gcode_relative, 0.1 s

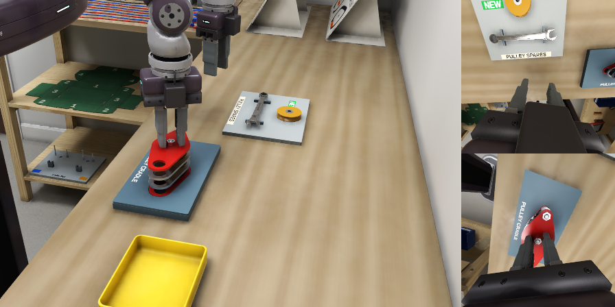R 403 -13 87, -1 -1 -100, 82 57 -2, 22. L 390 251 124, -1 0 -100, -14 -99 0, 40. Base. Camera 725 -704 517, -25 82 -52, 95 32 4

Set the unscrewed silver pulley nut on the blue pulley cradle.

T1 G91 G1 X-0.4 Y0.2 Z0.1 A-0.1 B-0.3 C-12.7 S21.8
